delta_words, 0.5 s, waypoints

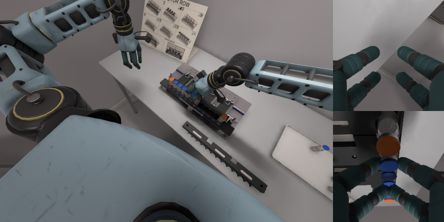R 116 420 303, -35 88 31, -68 -2 -73, 15, tips 18 -15 131, 19 17 131, -19 6 127, -19 -6 127. L -141 355 413, 0 100 0, -7 0 -100, 20, tips 19 18 131, 19 -18 131, -19 -18 131, -19 18 131. Base. Camera 550, 0 90 44, 100 0 0

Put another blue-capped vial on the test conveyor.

R down 2 close 15t500511496i500481491m500493497r500507497 L right 0 close 1i500500501m500500500r500500500 B500500500
